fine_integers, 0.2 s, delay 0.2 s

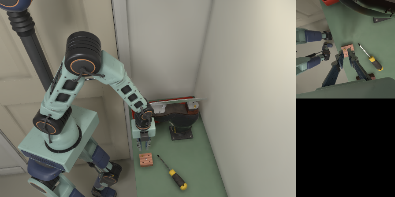R 328 143 884, 0 0 -100, 89 46 0, 18. Base. Camera 542 -382 1891, -22 61 -76, 94 34 0
32781,14293,88386,16388,26799,-82,1805,0,0,0

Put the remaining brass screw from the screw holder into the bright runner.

32143,13633,82882,16364,26764,-66,1804,-6,-22,1
